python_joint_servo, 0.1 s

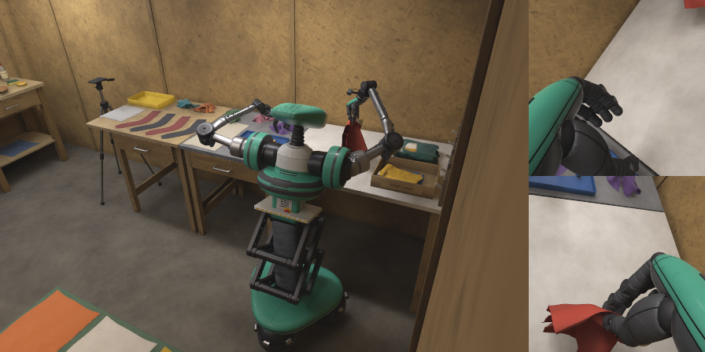R joints 110 38 -55 85 98 -101 2, 533 -130 282, -19 -6 -98, 60 78 -17, 0, tips 14 34 125, 22 49 125, 6 51 127, -13 48 122, -28 49 109. L joints 57 99 -19 130 107 -56 4, 455 249 201, 14 -10 -99, -81 56 -17, 52, tips 15 -13 124, 21 -80 125, 4 -81 125, -12 -81 122, -28 -82 109. Torso joints 142. Base. Camera -1386 -656 1164, 74 42 -53, 46 -88 -5
right.servo_j([1.920, 0.663, -0.952, 1.487, 1.710, -1.766, 0.036])
right.gripper.move(0.000)
right.move_thumb(0.014, 0.034, 0.125)
right.move_index(0.022, 0.049, 0.125)
right.move_middle(0.006, 0.051, 0.127)
right.move_ring(-0.013, 0.048, 0.122)
right.move_little(-0.028, 0.049, 0.109)
left.servo_j([0.994, 1.721, -0.332, 2.267, 1.873, -0.983, 0.066])
left.gripper.move(0.052)
left.move_thumb(0.015, -0.013, 0.124)
left.move_index(0.021, -0.080, 0.125)
left.move_middle(0.004, -0.081, 0.125)
left.move_ring(-0.012, -0.081, 0.122)
left.move_little(-0.028, -0.082, 0.109)
torso.move(0.142)
base.move(0.000, 0.000, 0.000)

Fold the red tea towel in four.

right.servo_j([1.945, 0.651, -0.962, 1.419, 1.733, -1.839, 0.082])
right.move_thumb(0.019, 0.068, 0.110)
right.move_index(0.018, 0.031, 0.116)
right.move_middle(0.005, 0.040, 0.121)
right.move_ring(-0.013, 0.047, 0.122)
left.move_little(-0.027, -0.082, 0.109)
